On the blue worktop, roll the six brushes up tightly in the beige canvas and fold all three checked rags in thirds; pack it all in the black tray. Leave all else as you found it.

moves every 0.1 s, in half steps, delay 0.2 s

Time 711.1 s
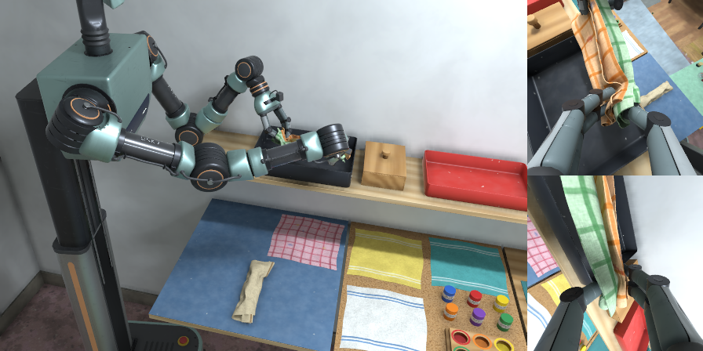C534 R557680551523560577536421551000t500492646i512509648m488508648e466659495 L516681574546581462428509431000t500508646i512492648m488491647e438694604

B517495545
B522493556
B524492560
B522493558
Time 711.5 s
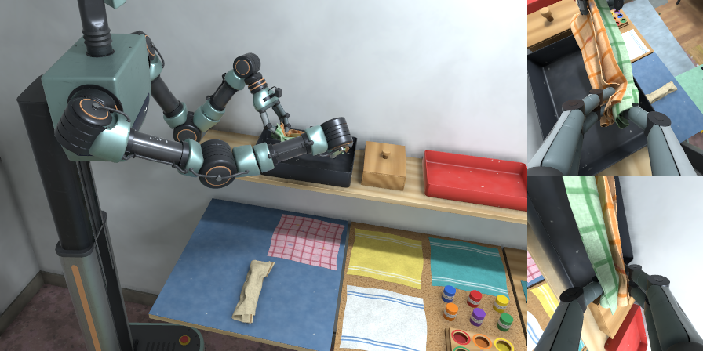C534 R559680566515560579530421554000t500492646i512509648m488508648e477659503 L517681585549581467435509425000t500508646i512492648m488491647e437694608

B518495549
B512496533
B506498515
hold
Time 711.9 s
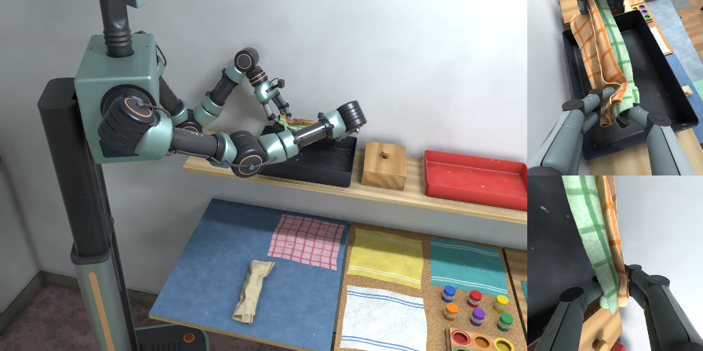C534 R563681591502560580522422558000t500492646i512509648m488508648e489660514 L518682603554581475448509415000t500508646i512492648m488491647e433694612

hold
hold
R501498497
hold
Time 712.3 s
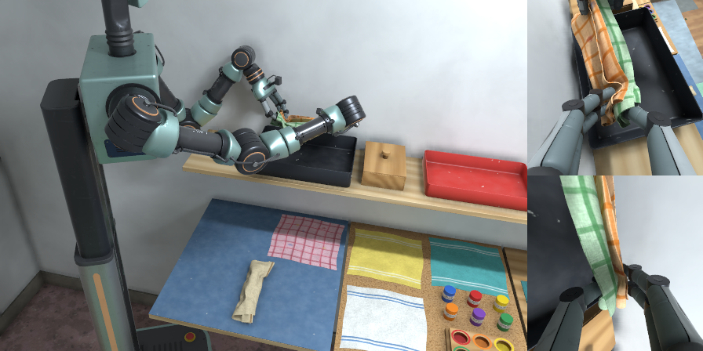C534 R562680593501560580521421558000t500492646i512509648m488508648e489660514 L516681604554581476449509415000t500508646i512492648m488491647e433694612

hold
hold
hold
hold
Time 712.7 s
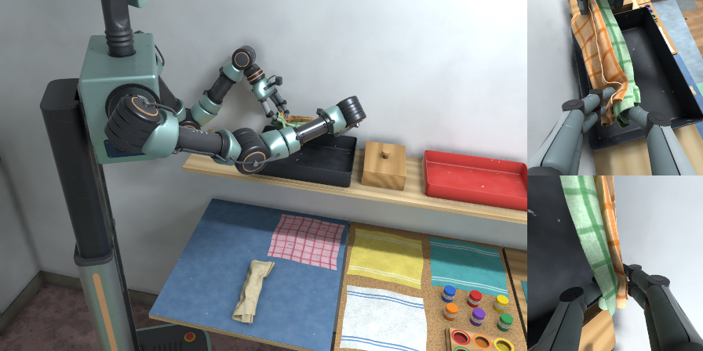C534 R562680593501560580521421558000t500492646i512509648m488508648e489659514 L517681604554581476449509415000t500508646i512492648m488491647e433694612

hold
L499498498
hold
hold
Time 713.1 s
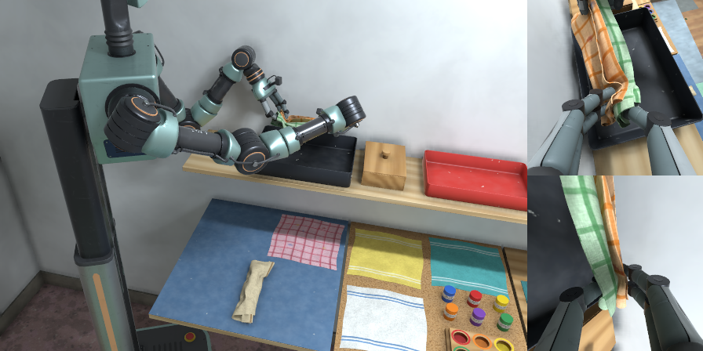C534 R562680593501560580521421558000t500492646i512509648m488508648e489659514 L517681604554581476449509415000t500508646i512492648m488491647e434694612

hold
hold
hold
hold
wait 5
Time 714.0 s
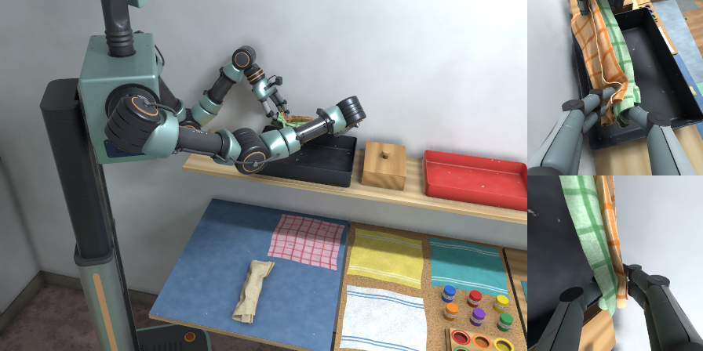C534 R562680593501560580521421558000t500492646i512509648m488508648e489659514 L517681604554581476449509415000t500508646i512492648m488491647e434694612

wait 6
R498506497 L497506499502500499500
R498516497 L497516502503500498500
R498522497 L497520502503500498500
R498520497 L498520501503500498500
R498520497 L498520501503500498500
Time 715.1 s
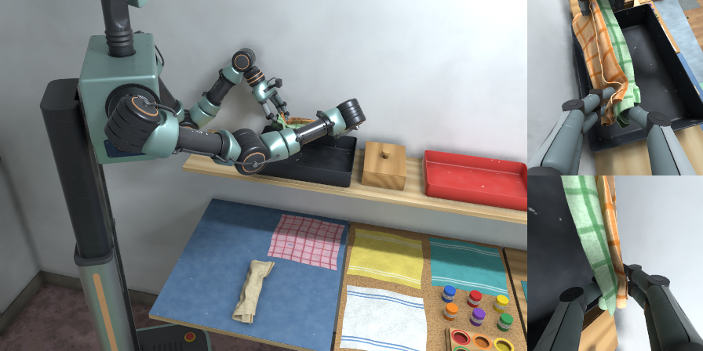C534 R562684593501560580521421558000t500492646i512509648m488508648e489660514 L517684605555580477449511415000t500508646i512492648m488491647e431695611

R499520498 L498522501505500497500
R499520498502500499500 L499522503505500497500
R498520497 L499522503
R498522497502500499500 L498522504503500498500
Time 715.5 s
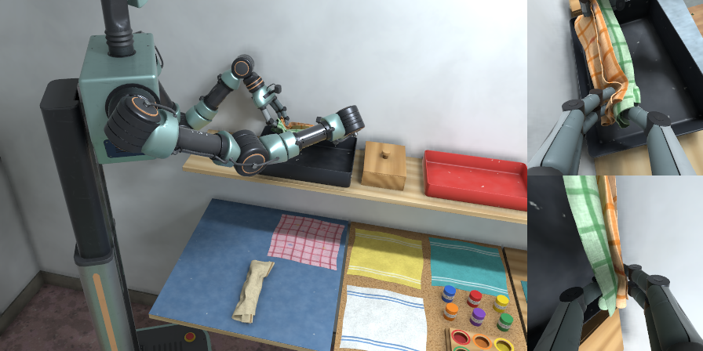C534 R563688593501559580521421558000t500492646i512509648m488508648e489661514 L518689605557580480449515415000t500508646i512492648m488491647e427697609

R498522497 L498522504505500497500
R498522497502502499500 L498522501505500497500
R498518497 L497520499503500498500
R498518497 L496520498503498498500
